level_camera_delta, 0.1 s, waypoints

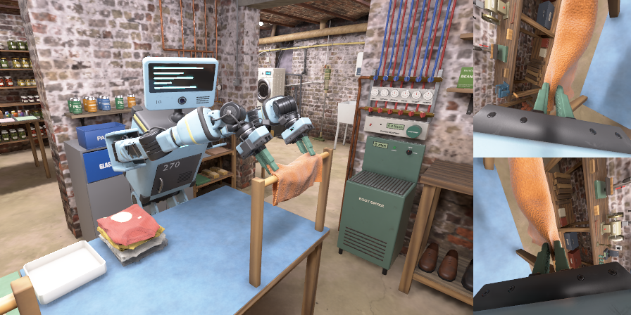R 110 296 775, 57 73 -36, 54 -67 -51, 11. L 262 298 930, 38 73 -57, -53 67 51, 14. Base. Camera 1478, 0 32 95, 100 -1 0

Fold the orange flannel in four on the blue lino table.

R498498501500500500497 L499498502500500501496 B500500500
